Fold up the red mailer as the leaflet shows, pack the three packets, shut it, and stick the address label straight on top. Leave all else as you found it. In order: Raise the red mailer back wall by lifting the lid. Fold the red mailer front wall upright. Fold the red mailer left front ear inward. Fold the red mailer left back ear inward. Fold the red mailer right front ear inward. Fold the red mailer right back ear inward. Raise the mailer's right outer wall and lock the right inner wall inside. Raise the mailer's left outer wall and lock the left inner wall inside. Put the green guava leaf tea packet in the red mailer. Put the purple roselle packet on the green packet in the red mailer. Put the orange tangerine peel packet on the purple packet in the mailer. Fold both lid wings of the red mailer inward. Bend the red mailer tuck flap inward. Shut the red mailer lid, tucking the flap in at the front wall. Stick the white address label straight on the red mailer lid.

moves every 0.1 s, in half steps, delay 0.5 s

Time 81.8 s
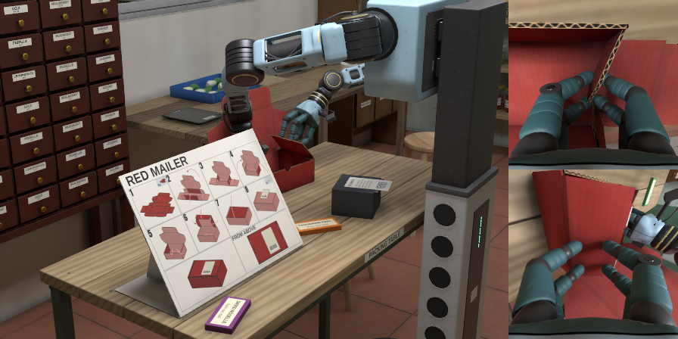C519 R523657764443569457455429445027t519477630i519520630m481521630r481478630e627601802 L492680727512599487427500432000t519509631i519494631m481494630r481508630e490581672

R497514497511502488500
R495520497510502490500i500500499
R490530491513502489500i500498500
R488538489516502485500t500502500i500496500m500498500r500502500
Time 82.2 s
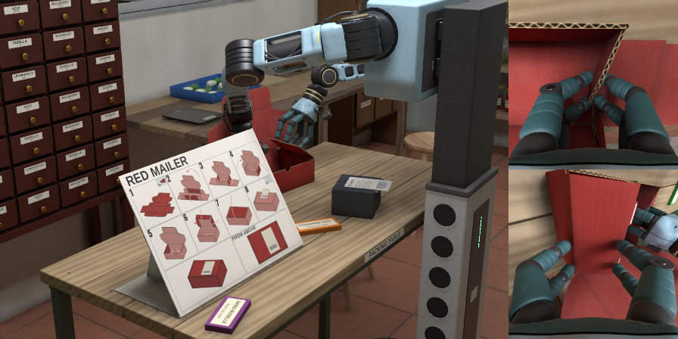C519 R522658764451581467446442439059t519464631i519538631m481536631r481464631e621601802 L492680727512599487427500432000t519509631i519494631m481494630r481508630e490581672

R486538489519504482500i500494501
R488532491523504481500t500502500
R491520494518504484500
R495512497512502491500i500495500
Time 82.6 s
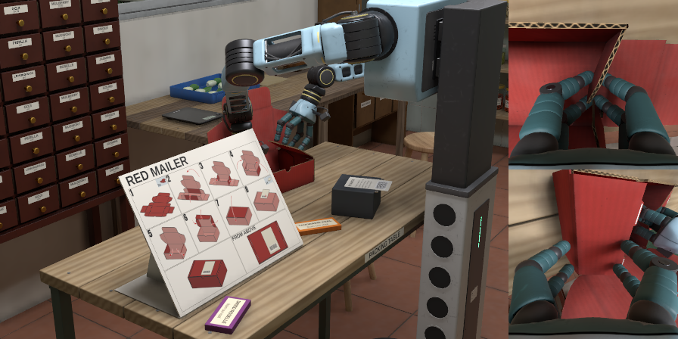C519 R522660764455585473441449437064t519463631i519543631m481536631r481464631e618601802 L492680727512599487427500432000t519509631i519494631m481494630r481508630e490581672

Ri500495500
R498504500t500503500i500497500m500496500r500504500
Rt500504499i500495500m500494499r500506499
Rr500506499
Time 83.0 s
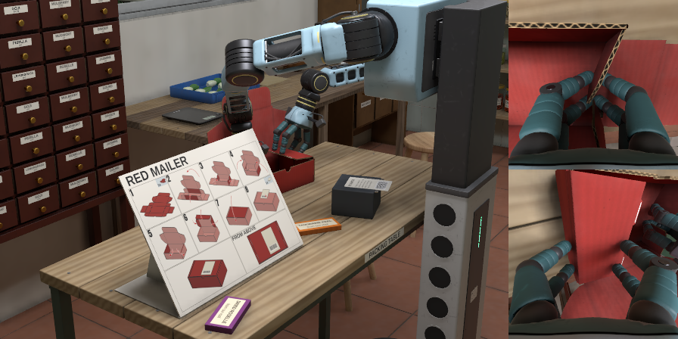C519 R520666762464592483436463433060t519465631i519541631m481535631r481465631e609604798 L492680727512599487427500432000t519509631i519494631m481494630r481508630e490581672

R498506500505500497500t500508499i500487499m500490498r500512498
R498510500516502493500t500513498i500479497m500483496r500520496
R498514498525504489500t500519495i500470493m500474492r500530491
R497516497528504492500i500478494m500480493
